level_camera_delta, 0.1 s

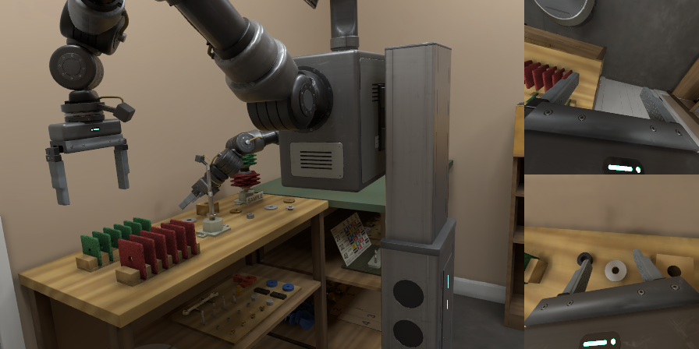R -277 346 1369, -74 64 19, 24 0 97, 74. L -305 145 704, 0 100 0, -55 0 -84, 110. Base. Camera 418, -1 19 98, 100 6 0

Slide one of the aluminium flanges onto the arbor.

R498512498500500500500 L500500499 B500500500
